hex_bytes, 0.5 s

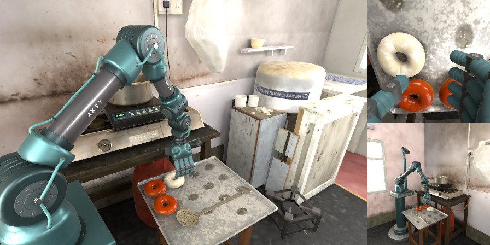R -20 614 799, 0 100 1, 43 1 -90, 51, tips 0 -36 144, 35 34 146, 12 34 147, -12 34 147, -35 34 146. Camera 1305, 0 42 91, 100 1 0

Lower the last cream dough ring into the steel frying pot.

80A7A09C67DF7E276A96D800800800800800800800800800800800800800800800
